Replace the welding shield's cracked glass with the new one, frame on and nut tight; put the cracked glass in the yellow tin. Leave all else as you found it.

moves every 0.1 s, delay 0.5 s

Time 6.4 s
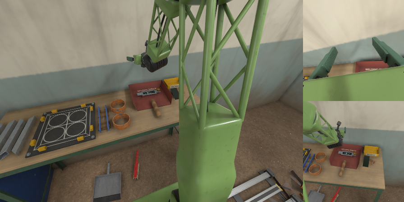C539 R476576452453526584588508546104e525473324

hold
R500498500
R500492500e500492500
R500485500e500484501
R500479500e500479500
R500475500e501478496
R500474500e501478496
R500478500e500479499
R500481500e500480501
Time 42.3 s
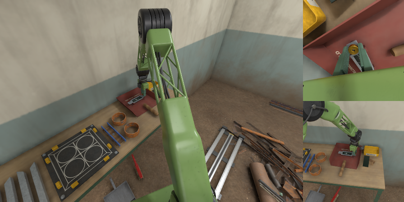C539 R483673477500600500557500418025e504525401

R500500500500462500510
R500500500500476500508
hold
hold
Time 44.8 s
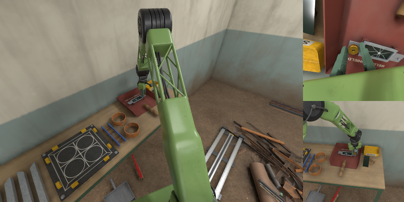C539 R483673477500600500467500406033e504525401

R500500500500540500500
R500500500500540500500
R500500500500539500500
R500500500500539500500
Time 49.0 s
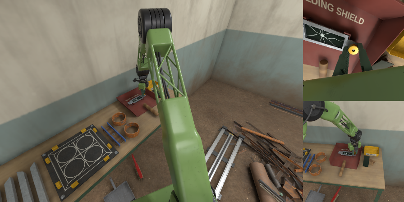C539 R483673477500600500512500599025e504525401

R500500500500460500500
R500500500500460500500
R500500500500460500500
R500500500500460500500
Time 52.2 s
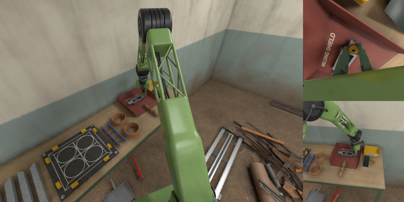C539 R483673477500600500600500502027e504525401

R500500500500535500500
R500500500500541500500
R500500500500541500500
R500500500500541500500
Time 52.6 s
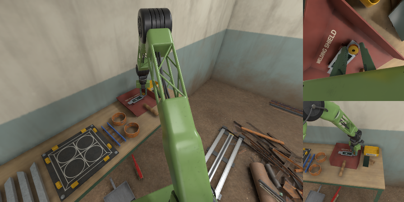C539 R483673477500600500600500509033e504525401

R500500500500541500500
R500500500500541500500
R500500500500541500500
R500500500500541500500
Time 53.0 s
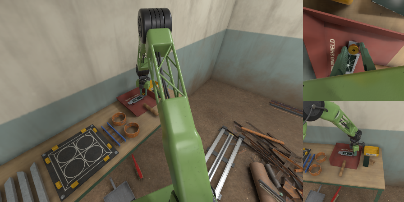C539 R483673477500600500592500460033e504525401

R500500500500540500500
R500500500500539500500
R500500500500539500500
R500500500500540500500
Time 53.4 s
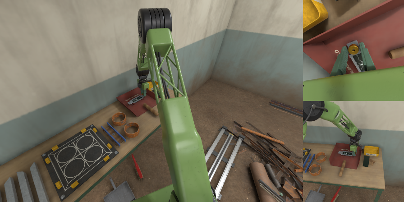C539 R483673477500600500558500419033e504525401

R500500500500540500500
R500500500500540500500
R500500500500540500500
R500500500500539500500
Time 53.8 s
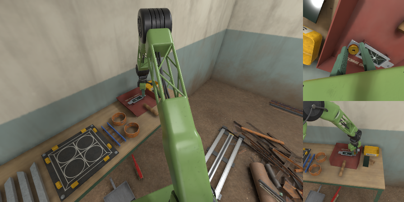C539 R483673477500600500494500400033e504525401

R500500500500539500500
R500500500500540500500
R500500500500540500500
R500500500500540500500
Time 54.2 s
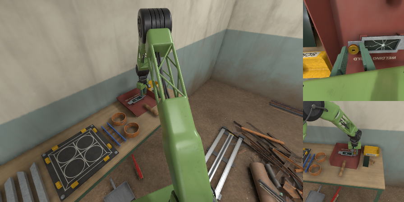C539 R483673477500600500438500422033e504525401

R500500500500540500500
R500500500500541500500
R500500500500541500500
R500500500500541500500
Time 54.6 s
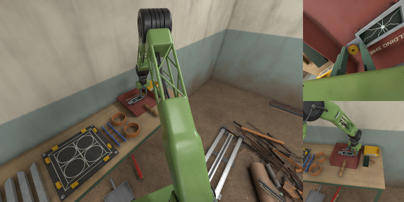C539 R483673477500600500404500471033e504525401

R500500500500532500500
R500500500500516500500
hold
hold
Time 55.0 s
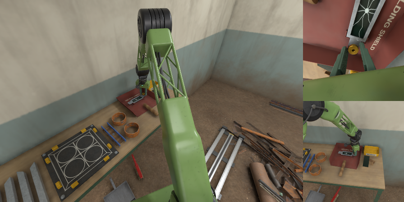C539 R483673477500600500405500531033e504525401

R500500500501499500487
hold
R500500500500500500500
hold
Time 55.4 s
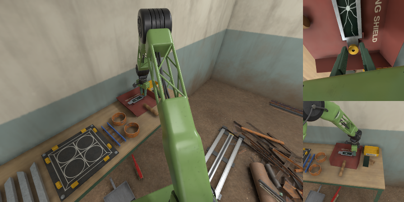C539 R483673477500600500423500564033e504525401

hold
R500500500500500500494
hold
hold
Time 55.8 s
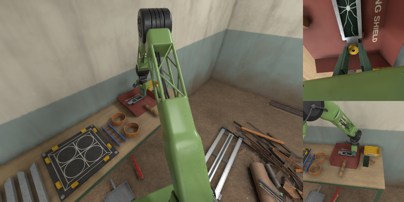C539 R483673477500600500423500563025e504525401

R500500500500483500500
R500500500500465500500
R500500500500459500500
R500500500500460500500
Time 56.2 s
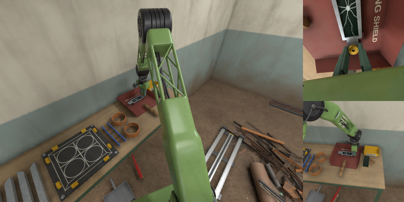C539 R483673477500600500423500564025e504525401

R500500500500460500500
R500500500500459500500
R500500500500459500500
R500500500500459500500
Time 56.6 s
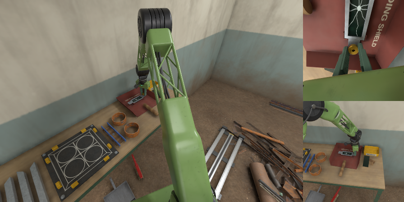C539 R483673477500600500406500535025e504525401

R500500500500459500500
R500500500500459500500
R500500500500459500500
R500500500500460500500
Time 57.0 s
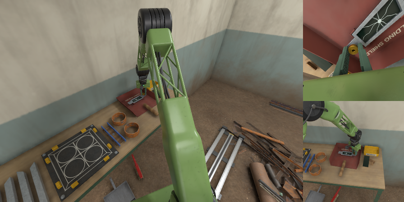C539 R483673477500600500403500474025e504525401

R500500500500460500500
R500500500500459500500
R500500500500459500500
R500500500500459500500
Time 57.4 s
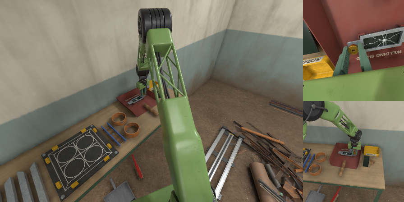C539 R483673477500600500436500423025e504525401

R500500500500459500500
R500500500500459500500
R500500500500459500500
R500500500500460500500
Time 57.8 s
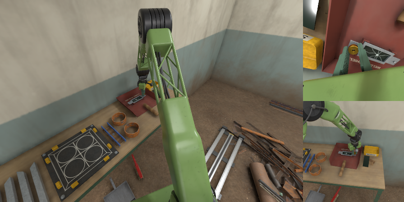C539 R483673477500600500493500400025e504525401

R500499500500460500500
R500499500500459500500
R500500500500459500500
R500500500500459500500
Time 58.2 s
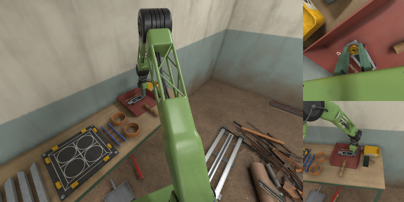C539 R483673477500600500552500415025e504525401

R500500500500462500500
R500500500500477500500
R500500500500492500500
hold
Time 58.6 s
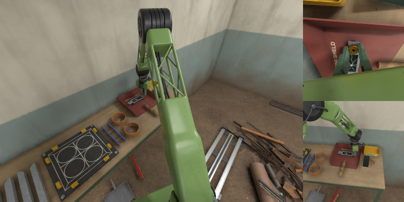C539 R483672477500600500592500461025e504525401

hold
R500495500
R500489500
R500489500
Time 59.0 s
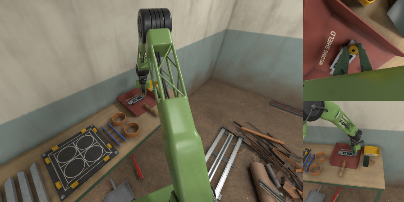C539 R483672477500600500600500503025e504525401

R500493501
R500497501
R500498500
hold
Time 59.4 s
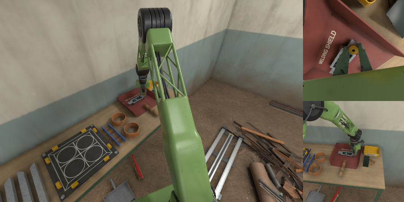C539 R483671477500600500600500504025e504525401

hold
R503499496500506500500
R506497492500513500500
R508495488500520500500
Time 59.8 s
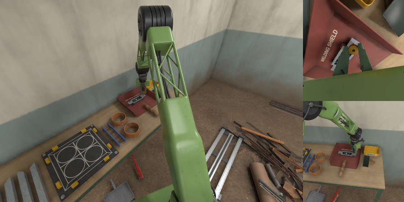C539 R483668478500600500600500504025e504523399

R510495485500525500500
R511495484500527500500
R512497483500528500500
R511502483500529500500
R511504483500529500500
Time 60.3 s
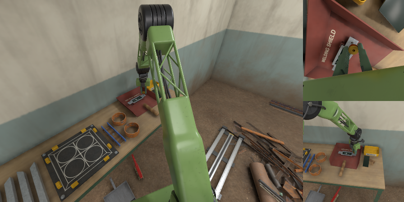C539 R484668476500600500600500494025e505521398

R511509484500527500500
R511514485500525500500
R508519488499520500500
R506521492499513500500
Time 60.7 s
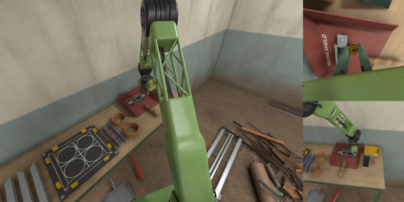C539 R489666469500600500590500456025e508517394

R503519496500507500500
R501512498
R499505500
R500502500500500500511
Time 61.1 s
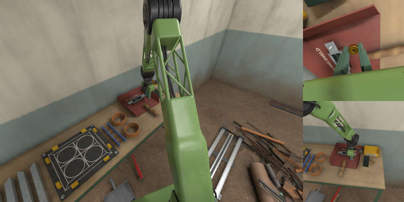C539 R494670462500600500564500423025e510515393

R500500500
hold
hold
hold
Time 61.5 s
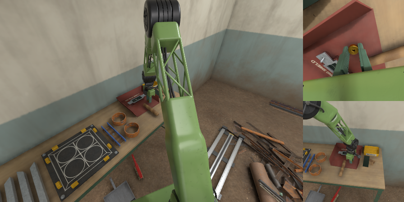C539 R496677460500600500553500415025e510518396

hold
R500489500500499499500
R498479500501499498522
R493478501505499494500
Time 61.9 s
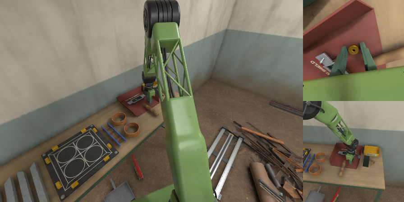C539 R495678460500600500553500415036e510519397

R488485503508498490500
R484491503509497488500
R484494503509496487500
R484496504510496487500
R484495504510497487500
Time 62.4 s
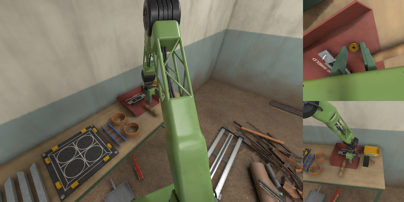C539 R495673460501600501554500416039e510516394

R483494503511497486500
R481494504512496485500
R478493504513495483500
R477492505514495482500
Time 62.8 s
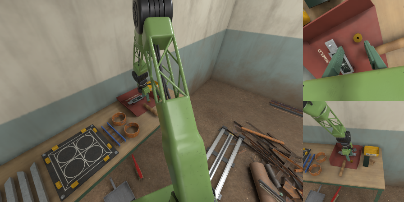C539 R489668461517598514558501418058e500513388

R477492505513496483500
R481493504511496485500
R486495503509497489500
R491497502506498494500
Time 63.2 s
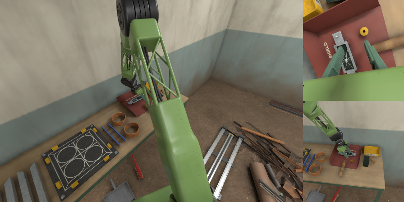C539 R482666462535589530562502422058e487514384

R496497501503499497500
hold
hold
hold
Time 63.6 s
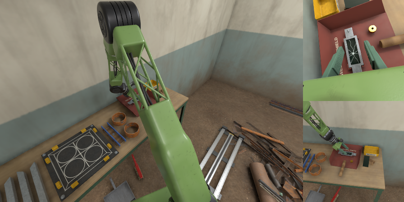C539 R473663464551573547567501426058e471520382

hold
R504508502
R507515505
R507519506
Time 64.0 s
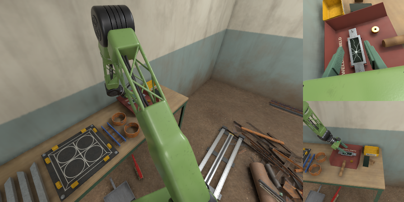C539 R470662465555564553569500428058e467522381

R505517504
R502513502
R500509501
R500504500
hold
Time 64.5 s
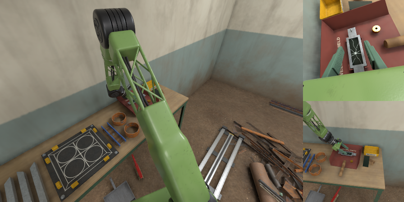C539 R471666466555564553569500428058e467524384

hold
R499500500500500500483
hold
R500500500
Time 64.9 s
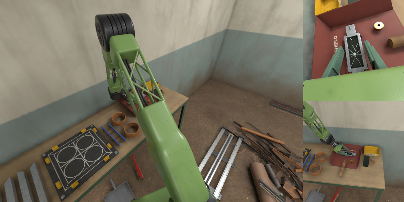C539 R472671467555564553569500428058e467528387

hold
hold
hold
hold
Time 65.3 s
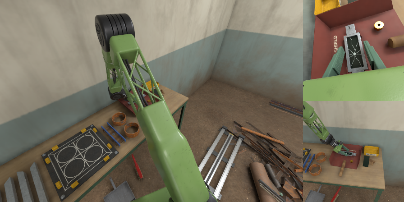C539 R472671467555564553569500428051e466528388

hold
R500491500
R500484500
R500483500
R500490500
R500494500
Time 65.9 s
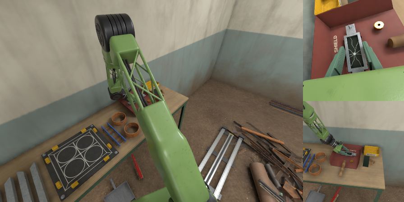C539 R472671467555564553569500428049e466528388

hold
hold
hold
R505489499
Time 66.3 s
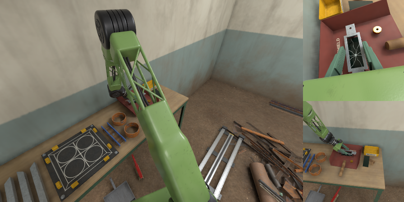C539 R472666467555564553569500428049e468525385

R512479499500499500500
R527474498500497500500
R541478497499496500500
R549479496500496500500
R550480496500495500500
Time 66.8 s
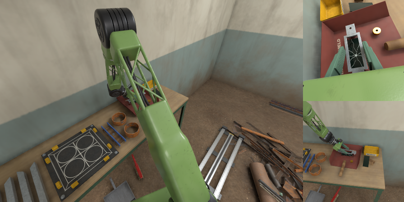C539 R472665467555564553569500428049e468524384

R552487497500495500500
R554495496500495500500
R552506496500495499500
R550515496500495499500
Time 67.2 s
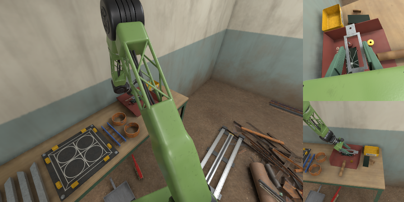C539 R483655466553564555572500431049e479515380

R548523497500495500500
R546528497500495500500
R544531497500496500500
R541531497500496500500
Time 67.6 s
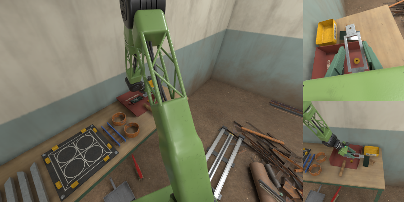C539 R503649465549564559576500435049e496506378

R532529497500497500500
R522527498500498500500
R511522499
R504514499
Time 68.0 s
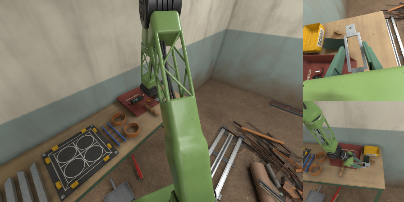C539 R525657464545564562581500442049e509509386

R500507499
R500502500500500500510
R501500500500500500509
hold
